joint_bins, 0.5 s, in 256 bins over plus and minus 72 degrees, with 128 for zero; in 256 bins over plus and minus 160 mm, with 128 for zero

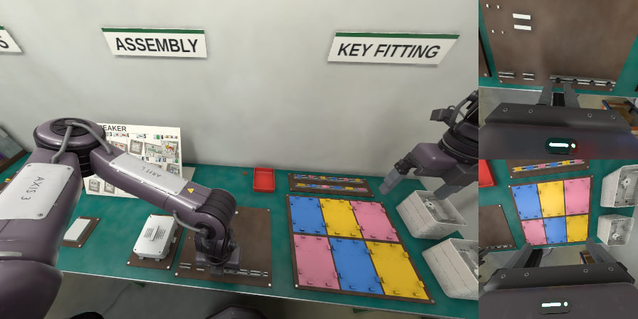R joints -11 133 16 114 -71 38 131, 413 -357 305, 0 0 -100, 0 -100 0, 110. L joints 90 26 -113 129 -71 -15 12, 278 74 51, 0 -1 -100, 1 -100 1, 22. Torso joints 739. Base. Camera 136 7 646, 70 8 -71, 11 -99 0

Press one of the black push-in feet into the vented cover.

128 128 128 128 128 128 128 255 124 127 125 124 131 124 124 50 128 128 128 128
